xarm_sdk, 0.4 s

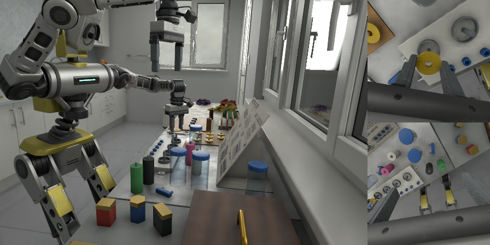R 491 -29 400, 0 0 -100, 0 -100 0, 110. L 294 369 95, 0 0 -100, -42 -91 0, 41. Base. Camera 895 -660 420, -46 85 -24, 87 49 3
right.set_servo_cartesian([490.8, -28.8, 400.0, -179.9, 0.0, 0.0])
right.set_gripper_position(850)
left.set_servo_cartesian([293.6, 369.4, 94.7, -179.8, -0.1, -24.9])
left.set_gripper_position(313)
base.move(0.0, 0.0, 0.0)

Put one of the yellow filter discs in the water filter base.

left.set_servo_cartesian([293.3, 369.7, 87.0, -180.1, 0.0, -24.9])
left.set_gripper_position(236)
base.move(-0.1, 0.0, 0.0)
